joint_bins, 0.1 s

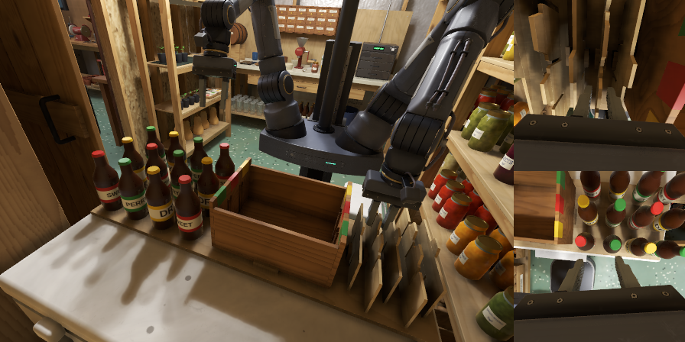R joints 15 -7 10 115 -17 54 -10, 382 -289 288, 29 5 -95, 17 -98 0, 49. L joints -7 36 -6 100 -22 47 18, 474 198 108, 0 0 -100, 0 -100 0, 23. Torso joints 582. Base. Camera 979 63 500, -80 -28 -53, -36 93 5

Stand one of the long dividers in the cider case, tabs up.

128 128 128 128 128 128 128 114 129 128 128 128 128 127 127 1 128 128 128 128
